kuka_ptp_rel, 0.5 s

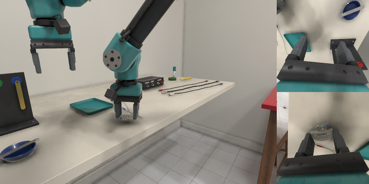R joints -23 56 94 -29 39 87, 657 -1 31, 3 2 -100, 64 77 3, 49. L joints -12 40 86 -23 59 27, 693 191 200, 1 0 -100, -3 100 0, 73. Camera 190 211 237, 85 -47 -25, -49 -87 -3

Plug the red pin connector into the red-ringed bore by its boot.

R: PTP_REL {A1 12.15, A2 -4.80, A3 -6.98, A4 37.00, A5 7.73, A6 -24.65}
R: GRIP(39.0)
L: PTP_REL {A1 -7.28, A2 5.32, A3 3.70, A4 -2.74, A5 -7.09, A6 15.96}
L: GRIP(45.8)
